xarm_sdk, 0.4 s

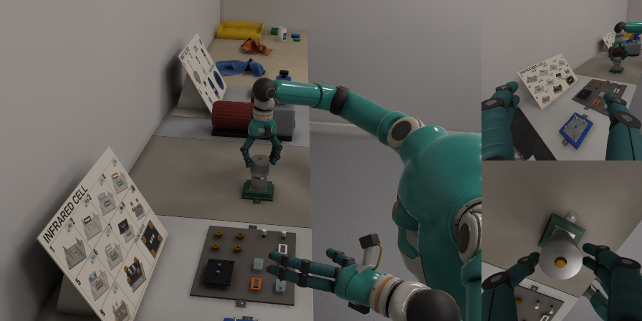R 489 -396 115, 0 0 -100, -92 -39 0, 64, tips 0 -41 146, 12 40 147, -12 40 147. L 460 369 314, 65 -75 -16, -75 -59 -29, 126, tips 0 75 145, 12 -74 147, -12 -74 147. Base. Camera 604 1105 869, -3 -89 -45, -100 2 3
right.set_servo_cartesian([489.5, -396.4, 115.1, 179.9, 0.1, -67.2])
right.set_gripper_position(432)
right.move_thumb(0.0, -41.4, 145.8)
right.move_index(11.5, 39.8, 146.8)
right.move_middle(-11.5, 39.7, 146.6)
left.set_servo_cartesian([460.3, 368.9, 313.6, -119.0, -70.6, -111.6])
left.set_gripper_position(850)
left.move_thumb(0.0, 75.2, 145.4)
left.move_index(11.5, -74.1, 146.5)
left.move_middle(-11.5, -74.1, 146.5)
base.move(0.0, 0.0, 0.0)

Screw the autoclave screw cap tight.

right.set_servo_cartesian([489.6, -396.3, 114.9, 179.9, 0.1, -68.7])
right.set_gripper_position(363)
right.move_thumb(0.0, -36.9, 145.8)
right.move_index(11.5, 35.3, 146.8)
right.move_middle(-11.5, 35.2, 146.6)
left.set_servo_cartesian([460.3, 368.9, 313.5, -119.0, -70.6, -111.5])
base.move(-0.1, -0.2, 0.0)
